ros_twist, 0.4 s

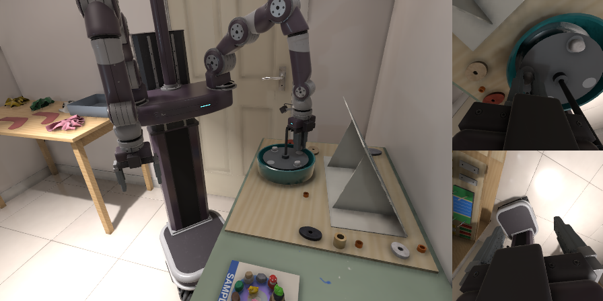R 346 -237 935, 0 0 -100, -17 -98 0, 94. L 373 361 900, 0 0 -100, 0 -100 0, 17. Base. Camera 1044 -270 1367, -80 37 -47, 45 89 -6

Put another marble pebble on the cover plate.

right_twist: {linear: {x: 0.000, y: 0.000, z: 0.000}, angular: {x: 0.00, y: 0.00, z: 0.00}}
right_gripper: {position: 0.094}
left_twist: {linear: {x: 0.000, y: 0.002, z: -0.031}, angular: {x: 0.00, y: 0.00, z: 0.00}}
left_gripper: {position: 0.001}
cmd_vel: {linear: {x: 0.000, y: 0.000}, angular: {z: 0.000}}
